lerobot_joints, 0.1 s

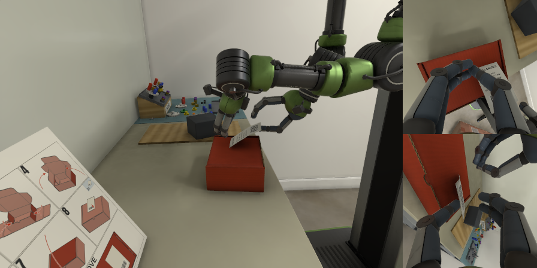R joints -57 -2 102 -23 -92 71, 446 40 154, 86 -26 -44, 42 -13 90, 32, tips 0 -25 146, 12 24 147, -12 24 147. L joints -1 16 82 57 -107 62, 565 72 143, 19 -38 -90, -57 -79 22, 0, tips 0 6 145, 12 -3 146, -12 -3 146. Torso joints 748. Base. Camera 680 761 399, -7 -93 -35, -99 9 -6
{"right_j1.pos": -57.1, "right_j2.pos": -1.8, "right_j3.pos": 101.6, "right_j4.pos": -23.3, "right_j5.pos": -92.4, "right_j6.pos": 71.4, "right_grip.pos": 25, "right_thumb_x.pos": 0.0, "right_thumb_y.pos": -25.3, "right_thumb_z.pos": 145.8, "right_index_x.pos": 11.5, "right_index_y.pos": 23.8, "right_index_z.pos": 146.7, "right_middle_x.pos": -11.5, "right_middle_y.pos": 23.5, "right_middle_z.pos": 146.5, "left_j1.pos": -0.8, "left_j2.pos": 15.7, "left_j3.pos": 82.4, "left_j4.pos": 57.3, "left_j5.pos": -106.7, "left_j6.pos": 62.4, "left_grip.pos": 0, "left_thumb_x.pos": 0.0, "left_thumb_y.pos": 6.0, "left_thumb_z.pos": 144.8, "left_index_x.pos": 11.5, "left_index_y.pos": -3.4, "left_index_z.pos": 145.9, "left_middle_x.pos": -11.5, "left_middle_y.pos": -3.4, "left_middle_z.pos": 145.9, "t1.pos": 748.3, "forward.pos": 0.0, "left.pos": 0.0, "turn_left.pos": 0.0}

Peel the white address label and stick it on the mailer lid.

{"right_j1.pos": -55.6, "right_j2.pos": 2.1, "right_j3.pos": 95.0, "right_j4.pos": -22.9, "right_j5.pos": -89.2, "right_j6.pos": 71.0, "right_grip.pos": 25, "right_thumb_x.pos": 0.0, "right_thumb_y.pos": -24.7, "right_thumb_z.pos": 145.1, "right_index_x.pos": 11.5, "right_index_y.pos": 23.5, "right_index_z.pos": 146.7, "right_middle_x.pos": -11.5, "right_middle_y.pos": 23.5, "right_middle_z.pos": 146.5, "left_j1.pos": -1.1, "left_j2.pos": 15.9, "left_j3.pos": 82.1, "left_j4.pos": 57.0, "left_j5.pos": -106.6, "left_j6.pos": 62.2, "left_grip.pos": 0, "left_thumb_x.pos": 0.0, "left_thumb_y.pos": 3.9, "left_thumb_z.pos": 144.0, "left_index_x.pos": 11.5, "left_index_y.pos": -1.3, "left_index_z.pos": 145.2, "left_middle_x.pos": -11.5, "left_middle_y.pos": -1.2, "left_middle_z.pos": 145.2, "t1.pos": 748.3, "forward.pos": -0.1, "left.pos": -0.1, "turn_left.pos": 0.0}
